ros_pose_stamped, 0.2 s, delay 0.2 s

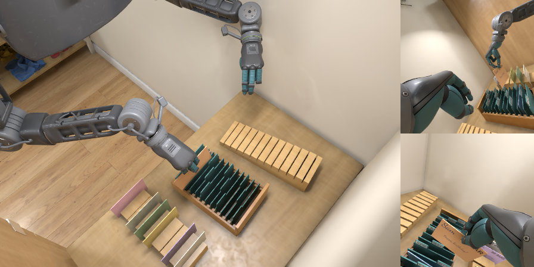R 365 -4 255, 7 14 -99, 100 6 8, 0, tips 15 41 124, 24 54 125, 7 52 125, -10 42 56. L 331 287 292, 35 -37 -86, -60 62 -51, 8, tips 15 -35 124, 24 -58 125, 6 -58 125, -10 -40 66. Base. Camera 693 -222 1063, -40 33 -86, 71 70 -7
right_pose: {position: {x: 0.3654, y: -0.0044, z: 0.2549}, orientation: {x: -0.680, y: -0.729, z: -0.076, w: 0.025}}
right_gripper: {position: 0.0000}
right_thumb: {thumb_x: 0.0153, thumb_y: 0.0406, thumb_z: 0.1243}
right_index: {index_x: 0.0236, index_y: 0.0536, index_z: 0.1251}
right_middle: {middle_x: 0.0070, middle_y: 0.0524, middle_z: 0.1251}
right_ring: {ring_x: -0.0101, ring_y: 0.0424, ring_z: 0.0556}
left_pose: {position: {x: 0.3310, y: 0.2872, z: 0.2923}, orientation: {x: -0.363, y: 0.894, z: -0.246, w: 0.094}}
left_gripper: {position: 0.0081}
left_thumb: {thumb_x: 0.0148, thumb_y: -0.0353, thumb_z: 0.1241}
left_index: {index_x: 0.0239, index_y: -0.0583, index_z: 0.1250}
left_middle: {middle_x: 0.0064, middle_y: -0.0585, middle_z: 0.1250}
left_ring: {ring_x: -0.0098, ring_y: -0.0399, ring_z: 0.0657}
base: {forward: 0.0000, left: 0.0000, turn_left: 0.000}

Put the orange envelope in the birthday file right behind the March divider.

right_pose: {position: {x: 0.3499, y: 0.0370, z: 0.2370}, orientation: {x: -0.680, y: -0.728, z: -0.084, w: 0.035}}
right_thumb: {thumb_x: 0.0161, thumb_y: 0.0519, thumb_z: 0.1203}
right_index: {index_x: 0.0221, index_y: 0.0491, index_z: 0.1233}
right_middle: {middle_x: 0.0060, middle_y: 0.0458, middle_z: 0.1216}
right_ring: {ring_x: -0.0101, ring_y: 0.0424, ring_z: 0.0555}
left_pose: {position: {x: 0.3312, y: 0.2872, z: 0.2926}, orientation: {x: -0.363, y: 0.894, z: -0.246, w: 0.094}}
left_thumb: {thumb_x: 0.0148, thumb_y: -0.0351, thumb_z: 0.1241}
left_index: {index_x: 0.0238, index_y: -0.0580, index_z: 0.1249}
left_middle: {middle_x: 0.0064, middle_y: -0.0580, middle_z: 0.1249}
left_ring: {ring_x: -0.0098, ring_y: -0.0399, ring_z: 0.0658}
base: {forward: -0.0002, left: 0.0000, turn_left: 0.000}
